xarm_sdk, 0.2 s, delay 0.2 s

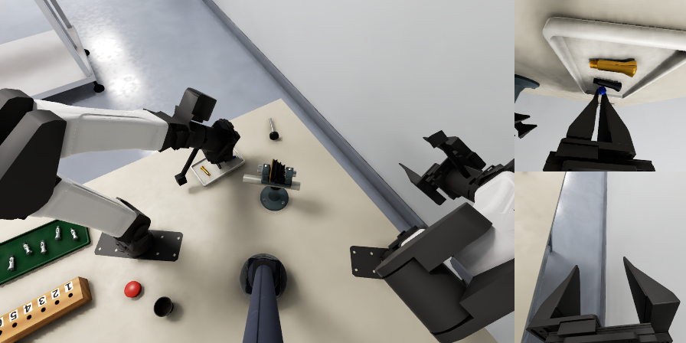R 287 -335 925, 78 20 -60, 59 -55 59, 75. L 310 118 819, 38 -56 -74, 83 56 1, 7. Camera -93 5 1430, 51 4 -86, 8 -100 0
right.set_servo_cartesian([287.2, -334.9, 924.6, 135.6, -32.9, 75.1])
right.set_gripper_position(850)
left.set_servo_cartesian([309.6, 118.5, 819.0, 179.5, 42.2, 123.5])
left.set_gripper_position(78)

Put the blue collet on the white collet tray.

left.set_servo_cartesian([312.2, 117.1, 817.4, 179.1, 42.9, 123.2])
left.set_gripper_position(0)
